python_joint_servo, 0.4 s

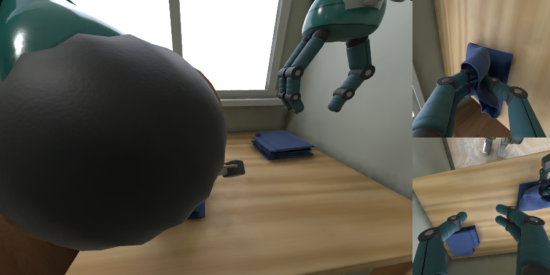R joints 93 49 -56 101 91 -103 -32, 466 -103 1011, 1 1 -100, -23 97 0, 51, tips 0 -35 145, 12 34 146, -12 34 147. L joints 94 37 -103 133 -144 105 -38, 399 112 855, 67 22 -71, -67 -24 -70, 0, tips 0 6 142, 12 -6 144, -12 -6 144. Torso joints 462. Base. Head 13 23. Camera 197 21 1045, 90 21 -38, 23 -97 0
right.servo_j([1.620, 0.856, -0.985, 1.760, 1.594, -1.793, -0.555])
right.gripper.move(0.051)
right.move_thumb(0.000, -0.035, 0.145)
right.move_index(0.012, 0.034, 0.146)
right.move_middle(-0.012, 0.034, 0.147)
left.servo_j([1.638, 0.644, -1.792, 2.319, -2.512, 1.830, -0.669])
left.gripper.move(0.000)
left.move_thumb(0.000, 0.006, 0.142)
left.move_index(0.012, -0.006, 0.144)
left.move_middle(-0.012, -0.006, 0.144)
torso.move(0.462)
base.move(0.000, 0.000, 0.000)
head.move(0.228, 0.395)

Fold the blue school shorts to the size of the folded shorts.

right.servo_j([1.622, 0.857, -0.984, 1.762, 1.595, -1.794, -0.554])
right.gripper.move(0.052)
left.servo_j([1.662, 0.612, -1.841, 2.318, -2.515, 1.834, -0.613])
left.move_thumb(0.000, -0.017, 0.126)
left.move_index(0.012, 0.014, 0.133)
left.move_middle(-0.012, 0.014, 0.134)
